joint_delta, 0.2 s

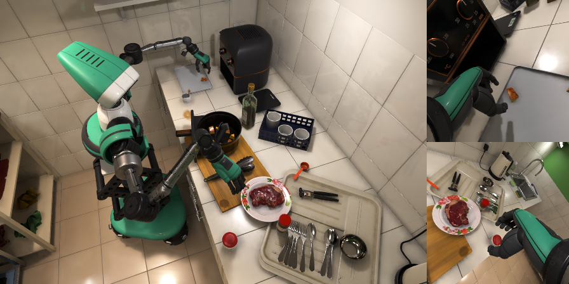R joints 122 93 -79 108 63 -109 58, 391 -532 263, -1 0 -100, 55 -84 0, 54, tips 15 12 124, 21 81 126, 4 81 126, -12 82 122, -27 84 109. L joints 102 62 -97 64 118 -60 -44, 610 405 67, -1 -1 -100, -78 62 0, 32, tips 15 -14 124, 15 -79 125, 7 -43 74, -10 -40 66, -21 -39 59. Torso joints 242. Base. Camera 171 -998 1123, 20 60 -77, 93 -36 -4

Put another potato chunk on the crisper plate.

Rt500500500i500500500r500500500l500500500 L497503499508498506503499t500498500i500501500m500500500r500500500l501500500 B500500500
